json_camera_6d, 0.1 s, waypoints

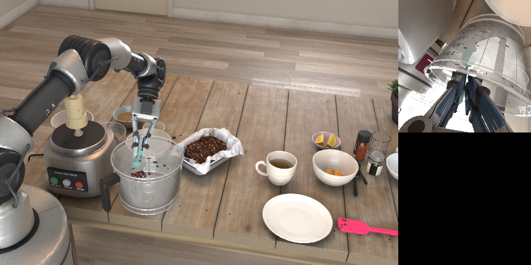R -176 55 1388, -11 97 -23, 97 16 18, 9. Camera 1731, 3 -83 -56
{"arm": {"position": [-0.176, 0.055, 1.388], "rotation": [-0.214, 0.198, 0.956, 0.970, 0.156, 0.185], "gripper": 0.009}}

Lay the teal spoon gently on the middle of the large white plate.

{"arm": {"position": [-0.176, 0.050, 1.382], "rotation": [-0.214, 0.174, 0.961, 0.969, 0.158, 0.187], "gripper": 0.000}}
